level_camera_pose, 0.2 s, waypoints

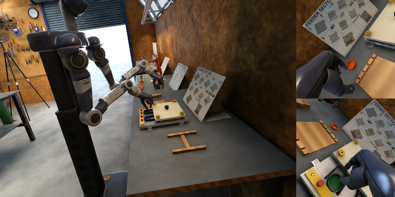R -57 447 1104, 10 99 4, 90 -10 42, 3, tips 15 34 125, 15 60 126, 7 43 70, -10 40 61, -22 40 56. L 43 390 1363, 5 100 -2, -93 5 37, 29, tips 15 -15 125, 15 -73 126, 7 -43 75, -10 -41 66, -21 -39 59. Base. Camera 519, -5 33 94, 99 14 0
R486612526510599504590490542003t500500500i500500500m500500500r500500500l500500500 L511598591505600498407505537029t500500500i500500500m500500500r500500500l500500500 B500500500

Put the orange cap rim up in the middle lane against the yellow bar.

R486607519509600503590491542003m500501502r500499503l500499503 L522602588508600496408509539015t500491500i500512500r500500499
